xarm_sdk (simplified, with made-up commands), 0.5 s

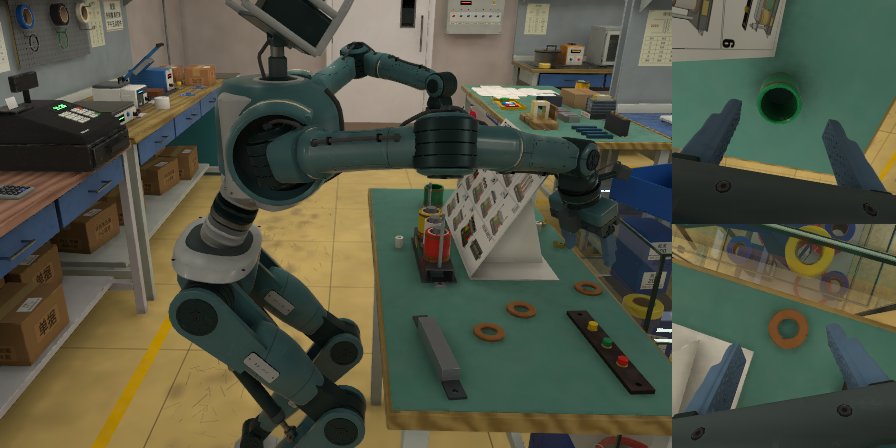R 621 -195 89, 36 21 -91, 49 -87 -1, 74. L 403 277 112, -1 0 -100, -100 1 1, 74. Base. Camera 158 -1161 525, -1 93 -37, 100 1 0
right.set_servo_cartesian([620.7, -195.1, 88.7, -179.5, -24.8, 29.1])
right.set_gripper_position(570)
left.set_servo_cartesian([402.9, 276.8, 112.3, 179.7, 0.0, -90.8])
left.set_gripper_position(572)
base.move(0.0, 0.0, 0.0)

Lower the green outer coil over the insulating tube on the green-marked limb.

right.set_servo_cartesian([620.5, -195.1, 88.5, -179.5, -24.8, 29.1])
left.set_servo_cartesian([405.9, 296.1, 106.8, 179.7, 0.4, -90.8])
